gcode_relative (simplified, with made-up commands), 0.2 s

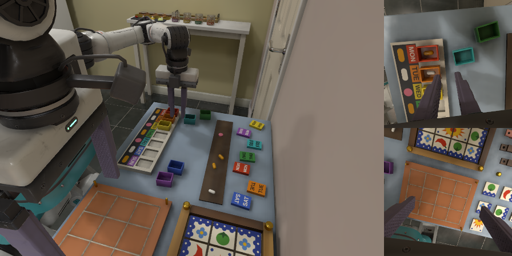R 318 -208 224, 0 0 -100, 0 -100 0, 128. L 345 280 58, 0 -1 -100, 100 -4 0, 27. Base. Camera 474 -357 504, -9 78 -62, 99 14 3

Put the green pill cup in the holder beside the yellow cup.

T2 G91 G1 X32.1 Y25.2 Z-0.5 A0.3 B0.3 C3.2 S54.7
